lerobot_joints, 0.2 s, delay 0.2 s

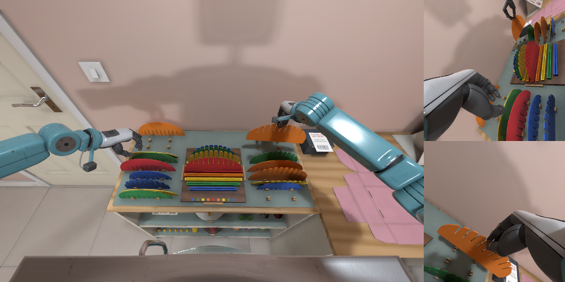R joints 43 41 -48 95 23 -68 50, 562 -268 242, 10 -2 -99, 99 -12 11, 0, tips 15 39 124, 21 52 125, 4 53 125. L joints 48 68 -72 104 76 -28 -9, 454 282 215, 11 -9 -99, -75 64 -14, 20, tips 15 -29 125, 21 -64 126, 4 -64 125. Torso joints 476. Base. Head 0 52. Camera 100 -1 726, 62 0 -79, 0 -100 0
{"right_j1.pos": 42.9, "right_j2.pos": 40.8, "right_j3.pos": -48.0, "right_j4.pos": 95.3, "right_j5.pos": 23.4, "right_j6.pos": -67.9, "right_j7.pos": 50.1, "right_grip.pos": 0, "right_thumb_x.pos": 14.8, "right_thumb_y.pos": 39.4, "right_thumb_z.pos": 123.8, "right_index_x.pos": 20.5, "right_index_y.pos": 51.6, "right_index_z.pos": 125.0, "right_middle_x.pos": 4.0, "right_middle_y.pos": 52.9, "right_middle_z.pos": 124.8, "left_j1.pos": 48.4, "left_j2.pos": 68.2, "left_j3.pos": -71.7, "left_j4.pos": 103.6, "left_j5.pos": 75.7, "left_j6.pos": -27.5, "left_j7.pos": -9.0, "left_grip.pos": 21, "left_thumb_x.pos": 14.9, "left_thumb_y.pos": -29.3, "left_thumb_z.pos": 124.6, "left_index_x.pos": 20.9, "left_index_y.pos": -64.5, "left_index_z.pos": 125.6, "left_middle_x.pos": 4.0, "left_middle_y.pos": -64.4, "left_middle_z.pos": 125.0, "t1.pos": 475.8, "forward.pos": 0.0, "left.pos": 0.0, "turn_left.pos": 0.0, "pan.pos": 0.0, "tilt.pos": 52.0}

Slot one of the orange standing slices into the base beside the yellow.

{"right_j1.pos": 48.5, "right_j2.pos": 34.1, "right_j3.pos": -50.7, "right_j4.pos": 104.7, "right_j5.pos": 21.6, "right_j6.pos": -84.0, "right_j7.pos": 54.8, "right_grip.pos": 0, "right_thumb_x.pos": 16.1, "right_thumb_y.pos": 48.7, "right_thumb_z.pos": 120.6, "right_index_x.pos": 20.1, "right_index_y.pos": 45.1, "right_index_z.pos": 122.3, "right_middle_x.pos": 4.2, "right_middle_y.pos": 50.2, "right_middle_z.pos": 123.7, "left_j1.pos": 48.4, "left_j2.pos": 68.3, "left_j3.pos": -71.7, "left_j4.pos": 103.6, "left_j5.pos": 75.7, "left_j6.pos": -27.5, "left_j7.pos": -9.0, "left_grip.pos": 21, "left_thumb_x.pos": 15.0, "left_thumb_y.pos": -29.3, "left_thumb_z.pos": 123.7, "left_index_x.pos": 20.9, "left_index_y.pos": -65.2, "left_index_z.pos": 124.9, "left_middle_x.pos": 4.0, "left_middle_y.pos": -65.2, "left_middle_z.pos": 125.0, "t1.pos": 475.7, "forward.pos": 0.0, "left.pos": 0.0, "turn_left.pos": 0.0, "pan.pos": -0.2, "tilt.pos": 52.0}
